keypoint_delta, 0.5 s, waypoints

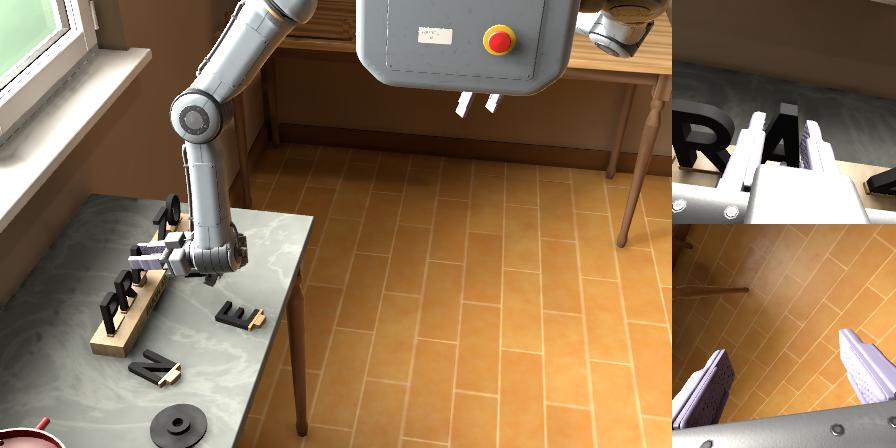R 337 933 1704, -27 96 5, 80 19 57, 94. L -427 1050 1285, -96 21 19, 19 0 98, 34. Base. Camera 1961, -1 60 80, 100 1 0

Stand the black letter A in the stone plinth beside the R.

R500500500 L500515500499500495501500504
